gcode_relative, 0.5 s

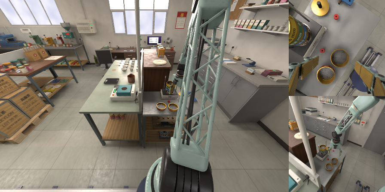R 433 -595 164, 1 -1 -100, -97 26 -1, 134. Base. Camera 45 155 805, 59 -50 -63, -65 -76 0

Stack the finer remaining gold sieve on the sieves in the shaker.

G91 G1 X-13.4 Y10.7 Z-77.9
